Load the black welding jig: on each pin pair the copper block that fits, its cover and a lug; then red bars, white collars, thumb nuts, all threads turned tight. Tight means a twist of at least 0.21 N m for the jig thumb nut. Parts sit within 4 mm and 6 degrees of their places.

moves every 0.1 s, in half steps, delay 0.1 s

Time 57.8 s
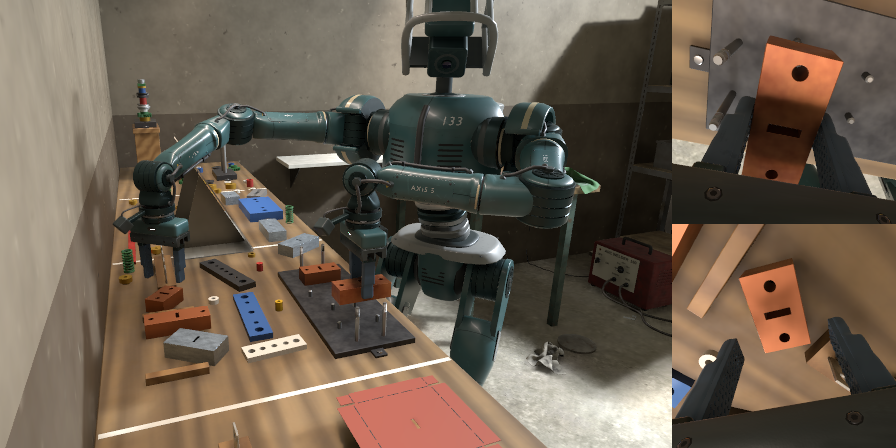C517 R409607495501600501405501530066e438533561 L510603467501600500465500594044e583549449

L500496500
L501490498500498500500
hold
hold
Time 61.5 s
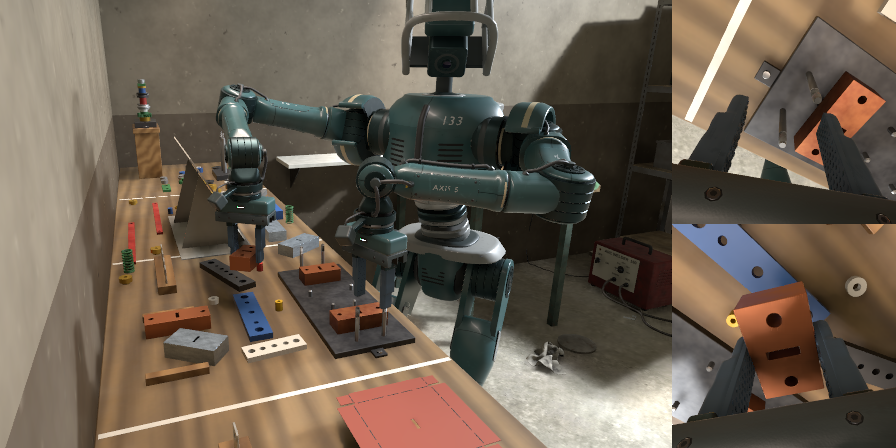C517 R458592491500600499403501525044e439521562 L515597448500600501434499575054e590546446

R619484493e523480453 L512492451498474499500
R619486493499496497500e529480447 L513492449497474501500
R619488495e534482443 L513494449499474502500
R619490495498496499500e540484438 L512496448500474500500
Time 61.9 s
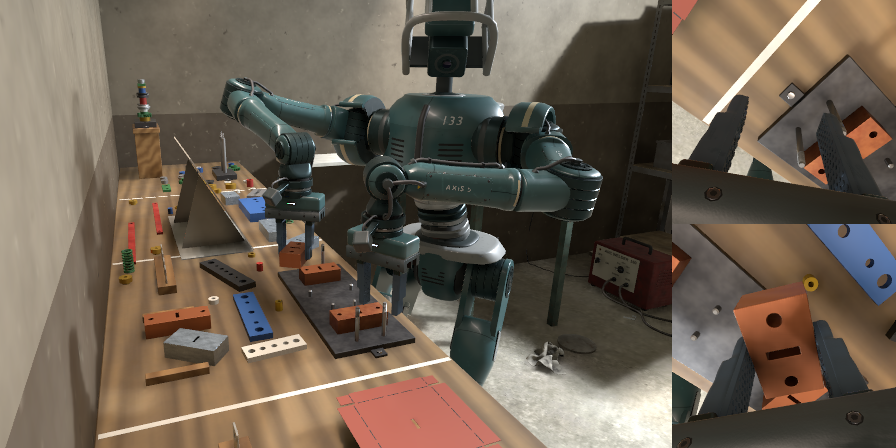C517 R485590490500600499402501522044e446516549 L518595436500600500420500560054e593545445

R616492496e544486435 L511500453500474500500
R612496496498496499500e552488433 L512504455500476500500
R599500497e549492441 L509508463500482500500
R580504497e543498451 L505510477500488500500
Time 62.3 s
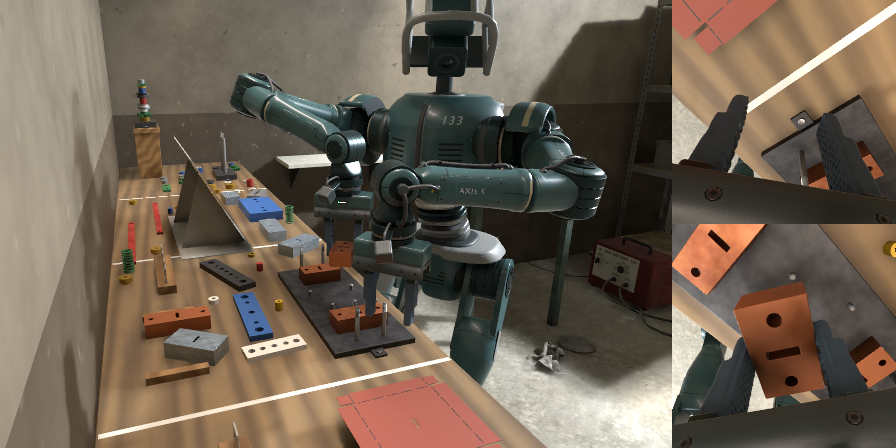C517 R506590490500600499402500520044e453514539 L520595427500600501411500546054e593544445

R552504497501498498500e530500467 L501508491
R524502499 L501504498
hold
hold
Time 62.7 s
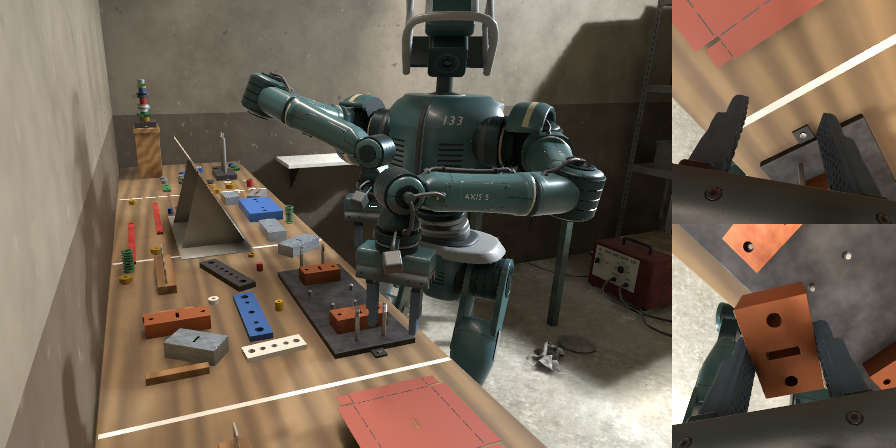C517 R518591489501600500402501518044e460514532 L521597424500600501409500541054e593545445

hold
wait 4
L502498501 B500501498
B500503492
B502507482
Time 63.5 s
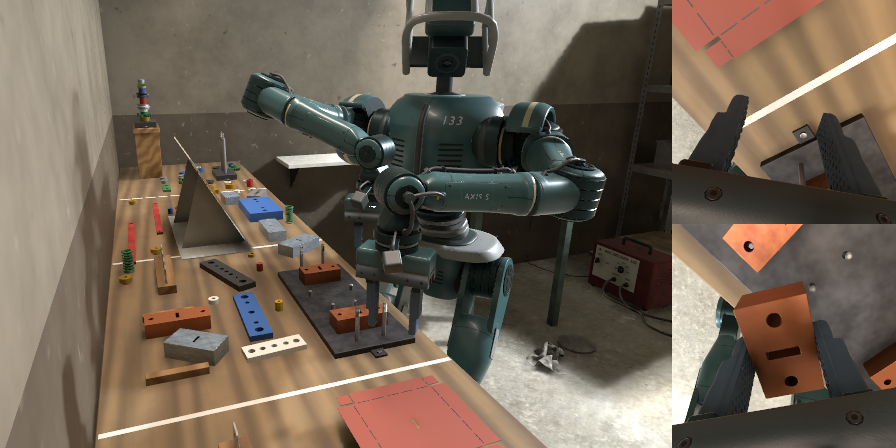C517 R518591489501600500402501519044e460514532 L521597424500600501409500541054e593545445

B503512471
B505516462
L500500500 B506519453
B507523445
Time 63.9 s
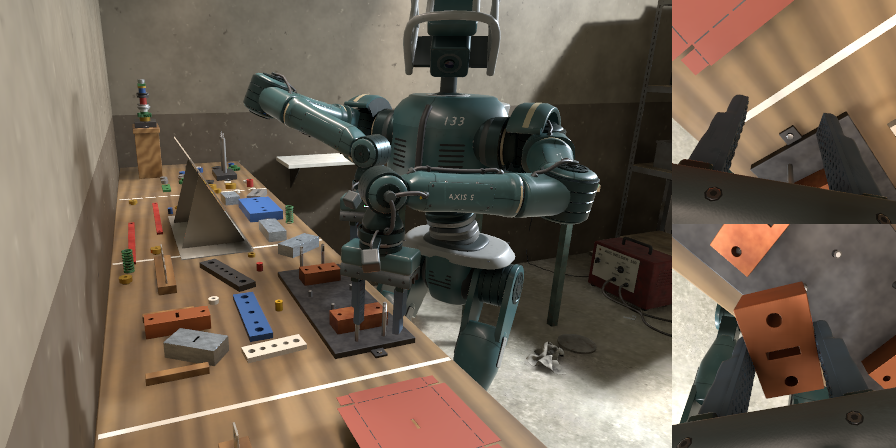C517 R515591490501600500403501526044e461514537 L514596424500600501412500548054e587545440

B507526438
B508528432
B510530426
B511532421
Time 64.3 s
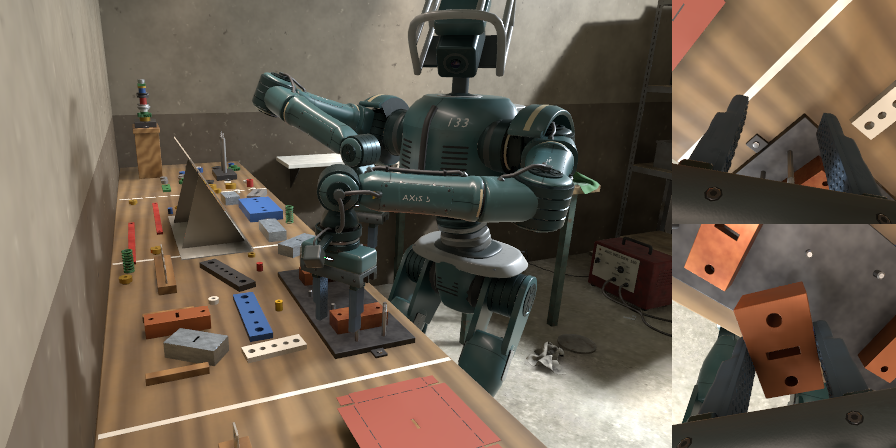C517 R509591492501600499411501545044e466514550 L494596428501600501424500564054e567545428

B511533418
B511534416
B511535415
B511535415
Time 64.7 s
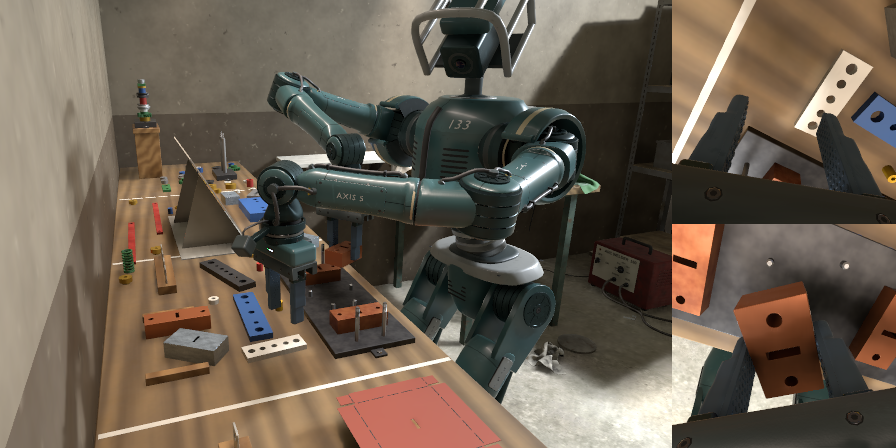C517 R502591496501600499424501565044e474514563 L473596437501600501441500581054e542544420

B511534417
B511532420
B511531424
B510529429
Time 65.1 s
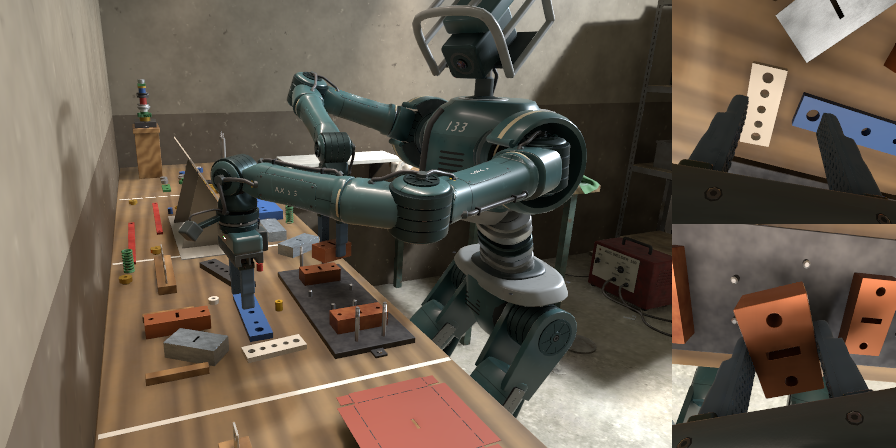C517 R497591501500600499441501581044e485514572 L454596451501600501462500592054e518544417

B508527435
B507524441
B506520449
B505517458
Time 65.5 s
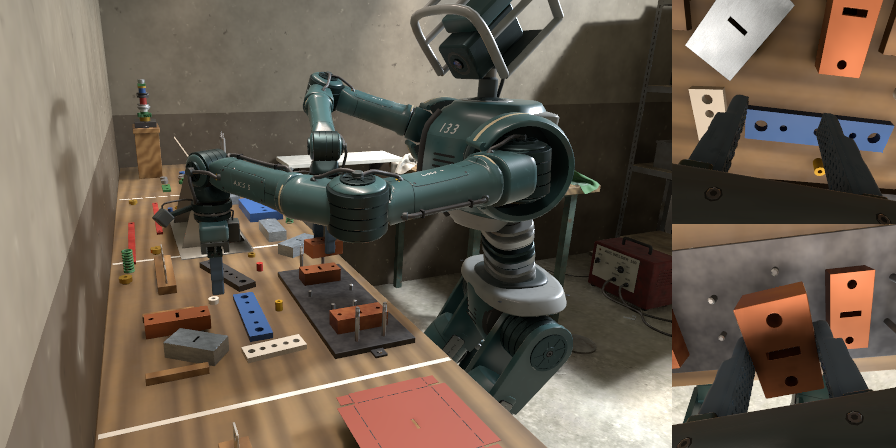C517 R493591505500600499455501590044e493514577 L443596463501600500478500597054e504545419

B504514467
B503510476
B501505486
hold
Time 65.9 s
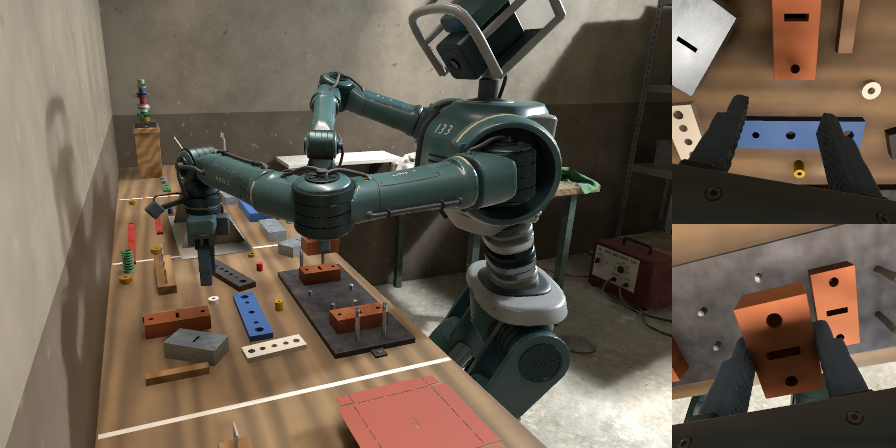C517 R492591508500600499465501594044e498514580 L437596471501600500488500599054e493544421

hold
hold
hold
hold
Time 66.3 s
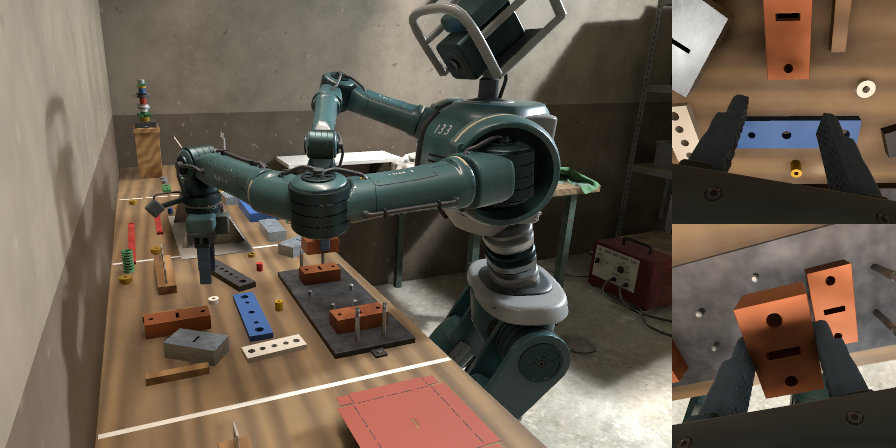C517 R492591509500600499466501594044e499514580 L437596472501600500489500599054e492545422

hold
R512488481 L483496494500492500500
R523482460 L462496490500482500500
R535490437 L445508486500474500500
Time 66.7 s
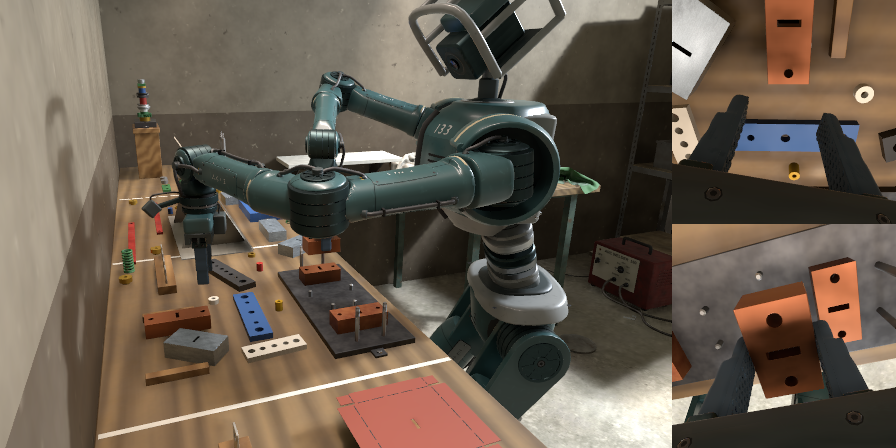C517 R493591506500600499466501594044e499514579 L435596471501600500485500599054e492544422

R543506425 L441526484499472502500
R547524423500498500500 L448546486499476502500
R541534431 L462558490501482503500
R528542452 L479558496502490501500
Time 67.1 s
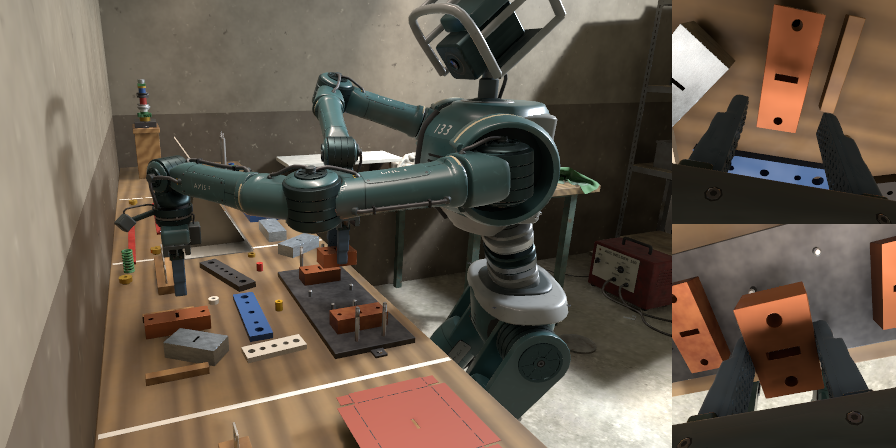C517 R503595490500600500465500594044e496515560 L423604468501600500466500594054e489547433

R518540471 L491550499
R509524487 L497528501
L500510500499500502500
hold
